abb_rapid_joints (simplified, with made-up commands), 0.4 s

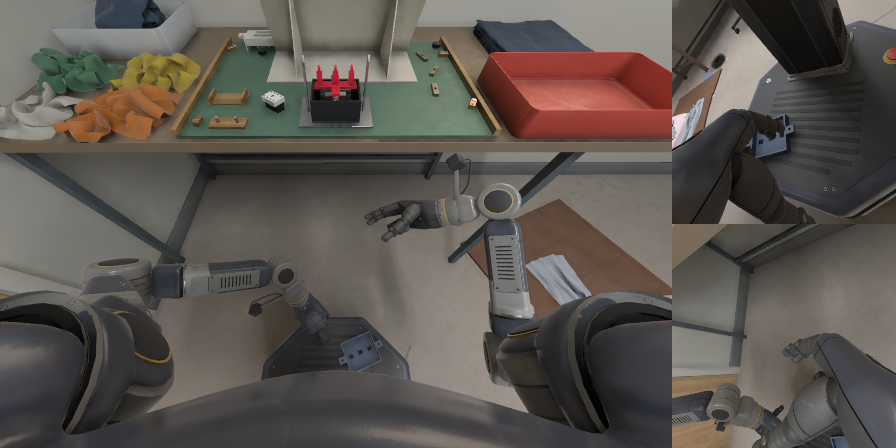R joints 71 27 -65 110 79 -95 56, 373 -99 680, -38 88 -29, 78 15 -60, 96, tips 15 -12 123, 24 106 124, 6 106 125, -10 40 66, -22 39 60. L joints 49 49 -130 93 83 -56 -91, 199 77 390, 0 1 -100, 77 63 1, 96, tips 15 12 123, 23 -106 124, 6 -106 125, -10 -40 66, -21 -39 59. Torso joints 286. Base. Head 0 58. Camera 101 0 1133, 53 0 -85, 0 -100 0
T_ROB_R: MoveAbsJ [71.5,27.1,-65.0,110.5,78.7,-94.6,56.0], v10, fine, tool0;
T_ROB_R: g_MoveTo 96.0;
T_ROB_R: Set_thumb [15.5,-12.3,122.9];
T_ROB_R: Set_index [23.9,105.7,124.3];
T_ROB_R: Set_middle [6.2,106.2,125.2];
T_ROB_R: Set_ring [-9.9,39.7,65.7];
T_ROB_R: Set_little [-21.7,38.6,59.7];
T_ROB_L: MoveAbsJ [49.5,49.4,-130.4,93.2,82.5,-56.4,-90.8], v10, fine, tool0;
T_ROB_L: g_MoveTo 96.0;
T_ROB_L: Set_thumb [15.4,11.8,122.8];
T_ROB_L: Set_index [23.4,-105.8,124.2];
T_ROB_L: Set_middle [5.8,-105.8,125.1];
T_ROB_L: Set_ring [-9.8,-40.4,66.1];
T_ROB_L: Set_little [-21.0,-38.8,59.4];
Set_torso [286.1];
Set_base [0.0,0.0,0.0];
Set_head [-0.1,58.1];

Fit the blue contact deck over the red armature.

T_ROB_R: MoveAbsJ [74.4,22.7,-58.9,97.0,94.6,-98.4,57.3], v150, fine, tool0;
T_ROB_R: Set_thumb [15.1,-11.5,122.7];
T_ROB_R: Set_index [23.9,105.8,124.2];
T_ROB_R: Set_middle [6.4,106.4,124.9];
T_ROB_R: Set_ring [-9.9,39.5,65.6];
T_ROB_R: Set_little [-21.3,38.6,59.0];
T_ROB_L: MoveAbsJ [25.9,36.6,-120.9,83.2,74.7,-58.3,-87.4], v300, fine, tool0;
T_ROB_L: Set_thumb [15.5,11.9,122.7];
T_ROB_L: Set_index [23.2,-106.0,124.2];
T_ROB_L: Set_middle [5.8,-105.6,125.3];
T_ROB_L: Set_ring [-9.9,-40.5,65.7];
T_ROB_L: Set_little [-20.6,-38.8,59.3];
